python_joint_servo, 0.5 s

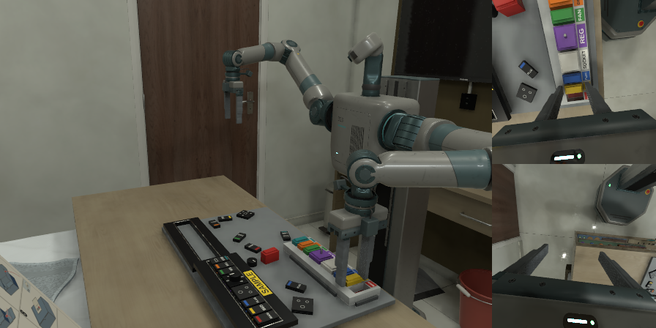R joints 11 124 -4 117 124 -82 21, 383 -501 256, 0 0 -100, 0 100 0, 128. L joints 111 78 -113 114 -87 86 -52, 483 482 52, 0 -1 -100, -100 -5 0, 56. Torso joints 585. Base. Camera 1017 1087 545, -39 -88 -28, -92 40 1
right.servo_j([0.191, 2.170, -0.063, 2.050, 2.166, -1.437, 0.360])
right.gripper.move(0.128)
left.servo_j([1.938, 1.358, -1.967, 1.989, -1.510, 1.496, -0.906])
left.gripper.move(0.056)
torso.move(0.585)
base.move(0.000, 0.000, 0.000)

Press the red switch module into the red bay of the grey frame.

right.servo_j([0.189, 2.174, -0.057, 2.042, 2.173, -1.444, 0.355])
left.servo_j([2.016, 1.220, -1.976, 1.967, -1.422, 1.514, -0.767])
torso.move(0.581)
